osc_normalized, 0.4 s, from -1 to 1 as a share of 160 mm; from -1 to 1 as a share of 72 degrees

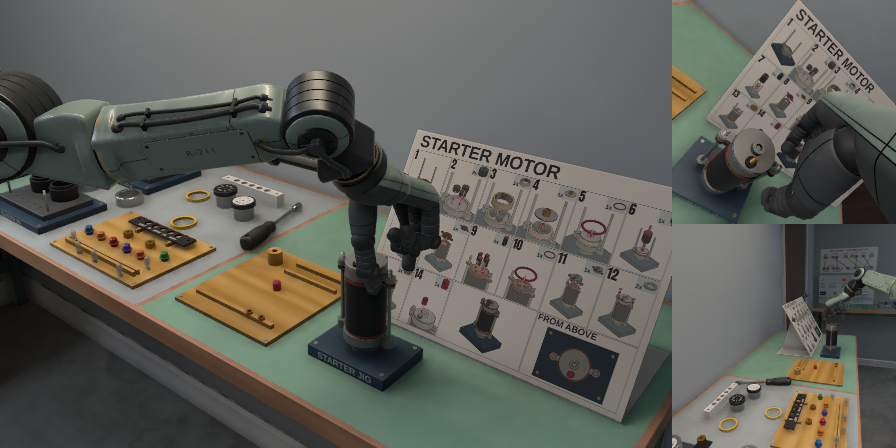R 745 88 154, 8 -3 -100, 59 81 2, 32, tips 20 21 149, 20 90 150, 8 52 90, -13 48 80. Base. Camera 764 -689 580, -10 90 -42, 99 11 -1

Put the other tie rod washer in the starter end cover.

[-0.008, 0.008, 0.002, -0.016, -0.020, 0.006, 0.82, -0.001, 0.072, 0.000, 0.007, -0.059, 0.004, 0.000, 0.000, 0.000, 0.000, 0.000, 0.000, 0.000, 0.000, 0.000]
